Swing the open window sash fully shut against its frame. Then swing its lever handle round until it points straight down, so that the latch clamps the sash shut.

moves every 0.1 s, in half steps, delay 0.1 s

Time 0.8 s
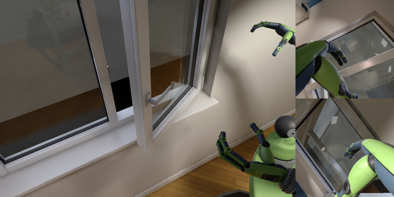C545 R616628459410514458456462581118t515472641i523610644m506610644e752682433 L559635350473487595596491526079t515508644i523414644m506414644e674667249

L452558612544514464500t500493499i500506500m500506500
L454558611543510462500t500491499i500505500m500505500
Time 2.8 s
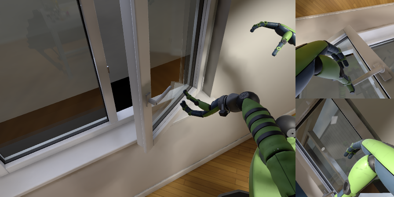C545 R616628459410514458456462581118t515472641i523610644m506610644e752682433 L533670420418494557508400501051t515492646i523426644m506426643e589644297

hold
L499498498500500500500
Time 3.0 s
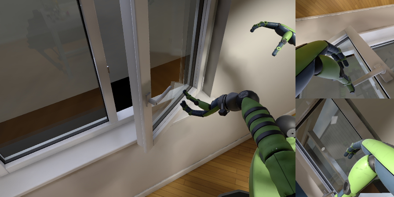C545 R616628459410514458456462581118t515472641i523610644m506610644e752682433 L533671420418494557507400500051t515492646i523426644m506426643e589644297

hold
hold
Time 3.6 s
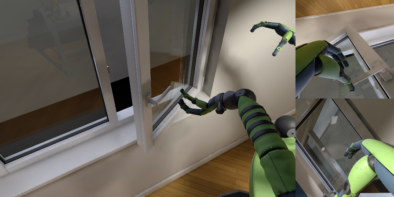C545 R616628459410514458456462581118t515472641i523610644m506610644e752682433 L529670422418495557507400500046t515489647i523428644m506428643e586645299

L437494544t499497499i500504500
L443496538t500499499i500505501m500506500
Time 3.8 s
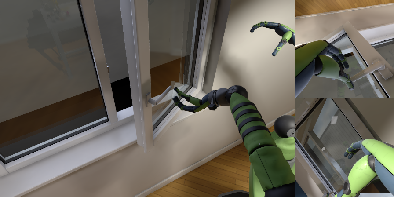C545 R616628459410514458456462581118t515472641i523610644m506610644e752682433 L523670427418495557507400501038t515484647i523432643m506431643e581647303

L458496528t500495500i500504500
L472498519t500495500i500504500m500505500e472518521
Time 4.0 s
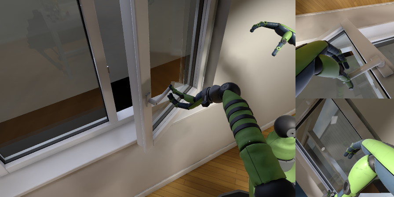C545 R616628459410514458456462581118t515472641i523610644m506610644e752682433 L518669430418495557507400501033t515483647i523435644m506434643e577650307

L486498507t500495500i500505500m500505500
L494498501t500497500
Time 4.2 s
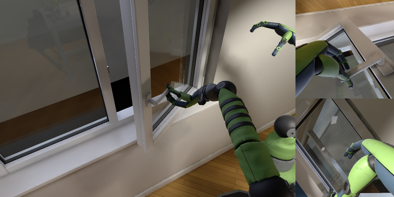C545 R616628459410514458456462581118t515472641i523610644m506610644e752682433 L516669432418495557507400501028t515480647i523437644m506437643e574651310

Lt500495500i500502499m500500499
Lt500491500i500502498m500500499
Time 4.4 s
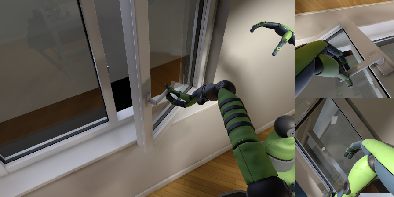C545 R616628459410514458456462581118t515472641i523610644m506610644e752682433 L515669432418495557507400501023t515478647i523440644m506439643e573652310

Lt501483500i499506497m500502498
Lt502475499i498511496m500506498
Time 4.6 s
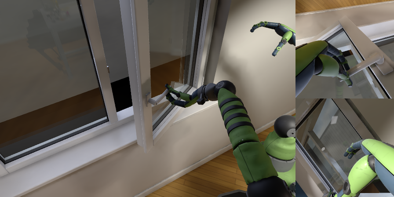C545 R616628459410514458456462581118t515472641i523610644m506610644e752682433 L515669432418494557507400500021t515476647i523441642m506439643e573652310

Lt502476499
L497504499t502475498i499513496m500506499
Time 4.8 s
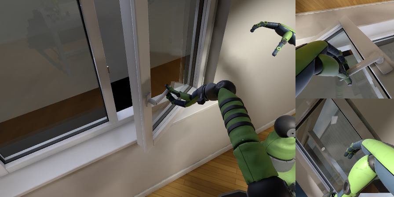C545 R616628459410514458456462581118t515472641i523610644m506610644e752682433 L515669432418494557507400500015t515473647i522442642m506442641e573652310

L490506503500502500500
L479506511500504500500
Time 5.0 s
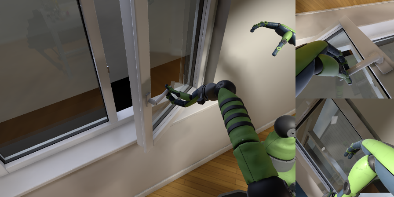C545 R616628459410514458456462581118t515472641i523610644m506610644e752682433 L515668432418494557507400500014t515472647i523443642m506442642e573652310

L461504520500508500500t501476497i498513495
L443504534500512500500
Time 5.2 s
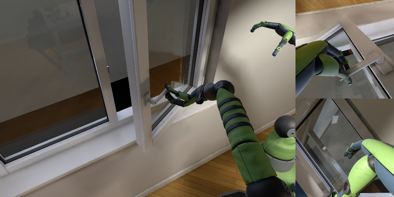C545 R616628459410514458456462581118t515472641i523610644m506610644e752682433 L514669433419494558507400500014t515472647i523443643m506443642e573652310

L424504548500516500500
L410506562500518500500
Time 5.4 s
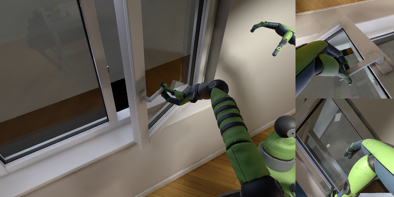C545 R616628459410514458456462581118t515472641i523610644m506610644e752682433 L509668437421494562507400500014t515472647i523443643m506443642e570654312

L404506572500520500500
L405506578500522500500
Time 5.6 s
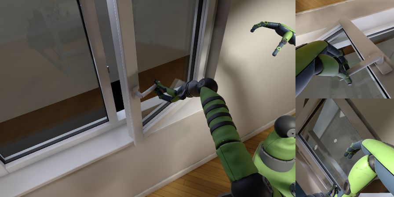C545 R616628459410514458456462581118t515472641i523610644m506610644e752682433 L501669443425495566507400499014t515472647i523443643m506443642e565658316

L410504582501522502500
L417504583501522502500
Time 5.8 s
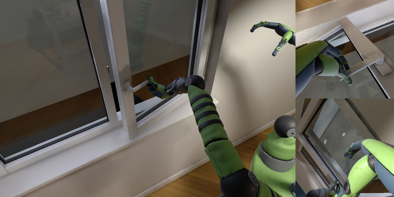C545 R616628459410514458456462581118t515472641i523610644m506610644e752682433 L492669450430495571506400499014t515472647i523443643m506443642e560664322

L428504575501520502500
L442504566500516500500
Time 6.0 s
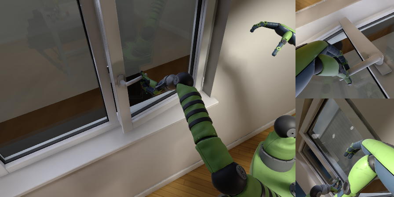C545 R616628459410514458456462581118t515472641i523610644m506610644e752682433 L485669458435495576506400498014t515472647i523443643m506443642e556670331

L458506549500512500500
L471506535501508502500
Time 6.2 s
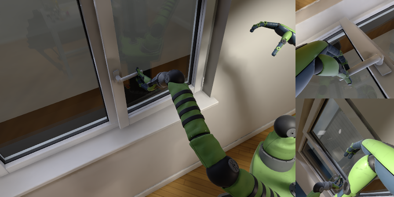C545 R616628459410514458456462581118t515472641i523610644m506610644e752682433 L480669465439495579506400498014t515472647i523443643m506443642e555676339

L481506521
L489506513501502502500
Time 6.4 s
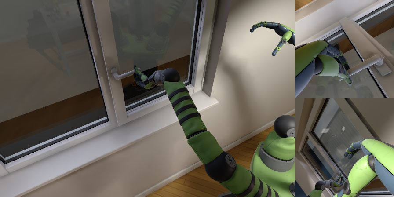C545 R616628459410514458456462581118t515472641i523610644m506610644e752682433 L478669468442494581506400498014t515473647i523443643m506443642e555679345

L489504510500502500500
L489506510
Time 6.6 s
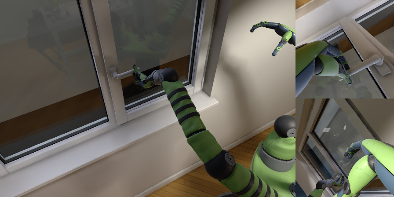C545 R616628459410514458456462581118t515472641i523610644m506610644e752682433 L477669469442494581507400497014t515473647i523443643m506443642e555680347

L488506511500502500500
L487506514500502500500
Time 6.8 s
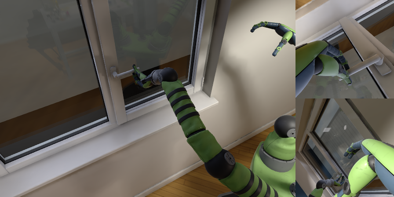C545 R616628459410514458456462581118t515472641i523610644m506610644e752682433 L477668469443494582506400497014t514472647i523443643m506443642e555681349

L487506514
hold
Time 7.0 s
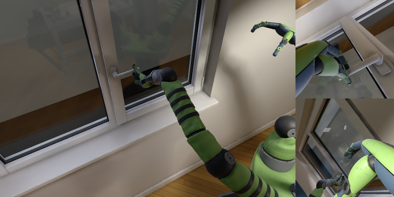C545 R616628458410514458456462581118t515472641i523610644m506610644e752682433 L477668470443494582506400497014t514472647i523443643m506443642e555681350

hold
hold
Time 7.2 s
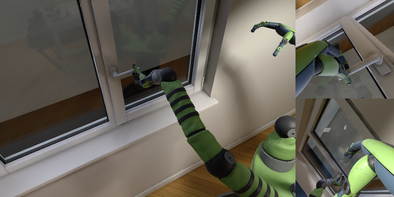C545 R616628458410514458456462581118t515472641i523610644m506610644e752682433 L477668470443494582506400497014t514472647i523443643m506443642e555681350

L493514508
L496524502499498503500
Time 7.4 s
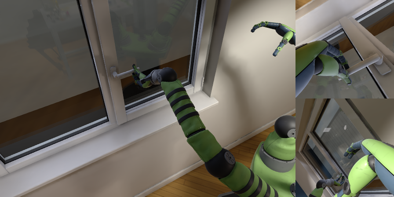C545 R616628459410514458456462581118t515472641i523610644m506610644e752682433 L477668470443494582506400497014t514472647i523443643m506443642e555681350

L496536500496498506500
L493548499491500514500
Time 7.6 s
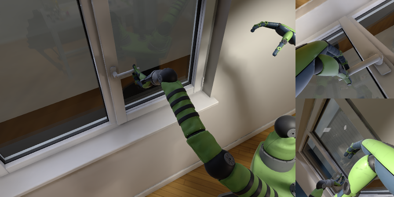C545 R616628459410514458456462581118t515472641i523610644m506610644e752682433 L477669469443493582507400497015t514473647i523444643m506444642e555681349

L488556499484502522500
L484564499477504530500t502471498i498509496
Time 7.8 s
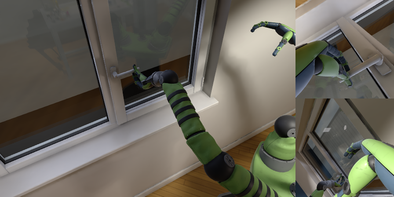C545 R616628459410514458456462581118t515472641i523610644m506610644e752682433 L477670469444491582513401498017t514479647i522447642m506446641e554680346

L480568497474504533500
L475566495474504536500i499507497
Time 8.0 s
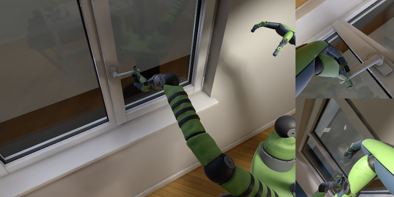C545 R617628459410514458456462581118t515472641i523610644m506610644e752682433 L477673469446491584523403504017t514480647i522448641m506447641e553680345

L471566492474504536500
L468564490472502537500
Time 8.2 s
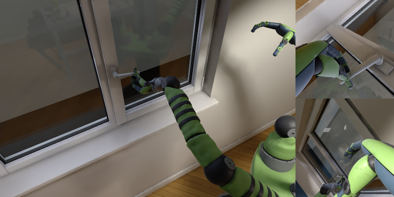C545 R617628459410514458456462581118t515472641i523610644m506610644e753682433 L476676469448491585535407511018t515481647i522449641m506447641e553680343

L462564488472502537500
L459560485474502536500e488512490
